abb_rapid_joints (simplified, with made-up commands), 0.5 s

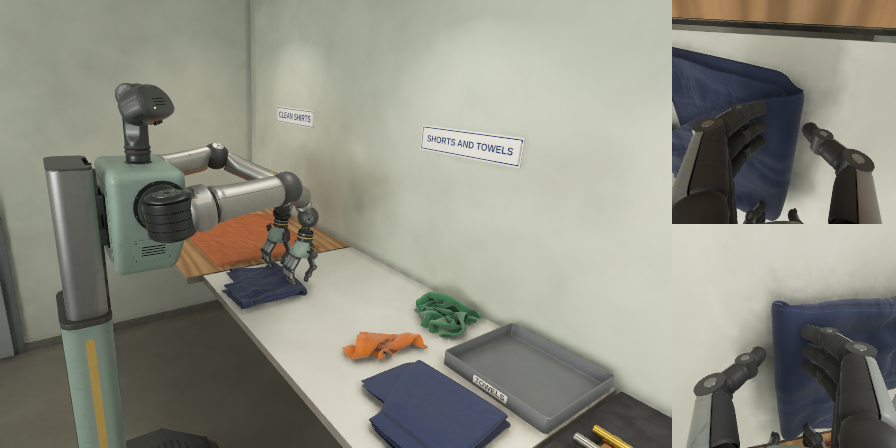R joints 96 -8 -120 55 -72 29 -26, 575 33 48, -14 -1 -99, -99 -1 14, 42, tips 0 -30 144, 23 29 147, 0 29 146, -23 29 146. L joints 99 28 -119 79 -72 18 -40, 574 224 47, -13 1 -99, 99 0 -13, 42, tips 0 31 145, 23 -29 147, 0 -29 147, -23 -29 147. Torso joints 706. Base. Camera -155 -1250 722, 54 79 -30, 83 -55 5
T_ROB_R: MoveAbsJ [96.0,-8.5,-119.6,54.8,-71.7,28.7,-26.1], v10, fine, tool0;
T_ROB_R: g_MoveTo 41.7;
T_ROB_R: Set_thumb [0.0,-30.2,144.5];
T_ROB_R: Set_index [23.0,28.9,146.6];
T_ROB_R: Set_middle [0.0,29.1,146.4];
T_ROB_R: Set_ring [-23.0,28.5,146.4];
T_ROB_L: MoveAbsJ [99.2,28.1,-119.0,79.5,-71.9,17.6,-39.7], v10, fine, tool0;
T_ROB_L: g_MoveTo 42.5;
T_ROB_L: Set_thumb [0.0,30.9,144.7];
T_ROB_L: Set_index [23.0,-28.9,146.7];
T_ROB_L: Set_middle [0.0,-29.2,146.8];
T_ROB_L: Set_ring [-23.0,-29.4,146.7];
Set_torso [705.8];
Set_base [0.0,0.0,0.0];

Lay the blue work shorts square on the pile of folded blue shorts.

T_ROB_R: MoveAbsJ [94.1,-9.0,-120.4,53.6,-70.5,27.8,-26.2], v40, fine, tool0;
T_ROB_R: g_MoveTo 42.1;
T_ROB_R: Set_thumb [0.0,-30.5,144.4];
T_ROB_R: Set_index [23.0,28.6,147.2];
T_ROB_R: Set_middle [0.0,29.2,146.3];
T_ROB_R: Set_ring [-23.0,28.6,146.3];
T_ROB_L: MoveAbsJ [97.3,27.4,-119.5,77.9,-70.8,17.0,-40.1], v40, fine, tool0;
T_ROB_L: g_MoveTo 42.9;
T_ROB_L: Set_thumb [0.0,31.0,144.6];
T_ROB_L: Set_index [23.0,-28.8,146.8];
T_ROB_L: Set_middle [0.0,-29.1,146.9];
T_ROB_L: Set_ring [-23.0,-29.3,147.0];
Set_base [0.0,-0.1,0.0];
